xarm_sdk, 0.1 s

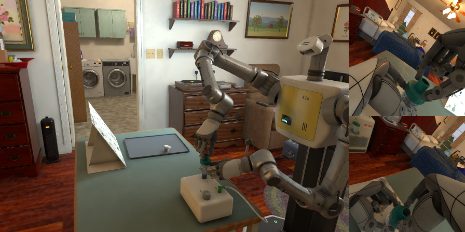R 578 -9 193, 0 0 -100, 91 41 0, 16, tips 15 28 134, 17 73 136, 7 47 80, -11 43 71. L 579 -3 143, 43 -84 -34, -89 -46 1, 21, tips 14 -24 134, 17 -73 135, 7 -48 67, -11 -47 60. Base. Camera 1042 799 658, -35 -89 -31, -93 36 2
right.set_servo_cartesian([578.1, -8.7, 192.6, 179.8, 0.1, 113.9])
right.set_gripper_position(128)
right.move_thumb(14.9, 28.4, 134.3)
right.move_index(16.7, 73.2, 135.5)
right.move_middle(7.1, 47.2, 79.9)
right.move_ring(-10.9, 43.3, 71.3)
left.set_servo_cartesian([579.4, -3.1, 142.6, 178.4, -70.1, -61.0])
left.set_gripper_position(170)
left.move_thumb(14.2, -23.7, 133.8)
left.move_index(17.3, -72.9, 135.4)
left.move_middle(7.4, -48.3, 67.3)
left.move_ring(-10.9, -47.0, 60.3)
base.move(0.0, 0.0, 0.0)

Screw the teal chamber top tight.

right.set_servo_cartesian([579.0, -8.2, 191.2, 179.8, 0.0, 113.8])
right.set_gripper_position(115)
right.move_thumb(15.4, 30.5, 134.3)
right.move_index(16.2, 71.6, 135.4)
right.move_middle(7.0, 46.9, 79.5)
right.move_ring(-10.9, 43.7, 70.5)
left.set_servo_cartesian([579.5, -2.9, 142.6, 178.6, -70.1, -61.2])
left.set_gripper_position(46)
left.move_thumb(17.2, -47.6, 127.8)
left.move_index(19.8, -51.7, 128.5)
left.move_middle(7.4, -48.3, 67.2)
left.move_ring(-10.9, -47.1, 60.3)
